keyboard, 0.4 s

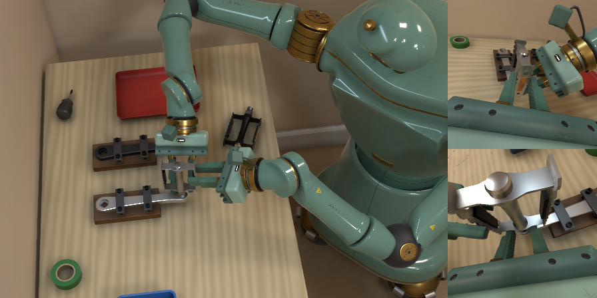R -123 1368 878, -2 72 -69, -100 -1 3, 27. L -88 1305 865, -89 38 26, 28 -1 96, 23. Camera 2216, -2 81 58, 100 2 0

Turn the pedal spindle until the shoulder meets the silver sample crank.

R> a2 r1 w1 q7 L> a1 r1 w4 q3 x3
